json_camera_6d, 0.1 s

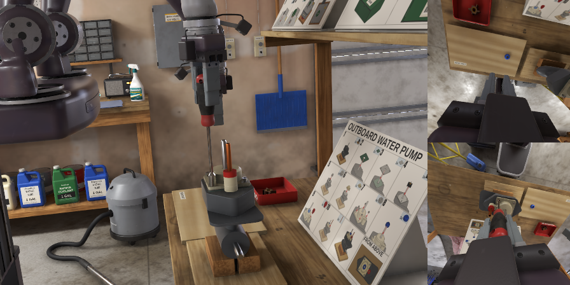R -13 -88 990, 7 97 23, -50 -17 85, 33. L 9 -60 1328, 8 97 23, 14 22 -97, 19. Base. Camera 533, -7 -97 -23
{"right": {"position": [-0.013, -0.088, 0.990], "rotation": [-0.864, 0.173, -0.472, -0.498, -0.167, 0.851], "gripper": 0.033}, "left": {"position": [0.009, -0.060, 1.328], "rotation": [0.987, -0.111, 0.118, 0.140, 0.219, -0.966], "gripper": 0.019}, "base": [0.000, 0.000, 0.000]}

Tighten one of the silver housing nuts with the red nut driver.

{"right": {"position": [-0.014, -0.088, 0.990], "rotation": [-0.865, 0.172, -0.472, -0.498, -0.167, 0.851], "gripper": 0.048}, "left": {"position": [0.009, -0.060, 1.328], "rotation": [0.987, -0.111, 0.118, 0.140, 0.219, -0.966], "gripper": 0.019}, "base": [0.000, 0.000, 0.000]}
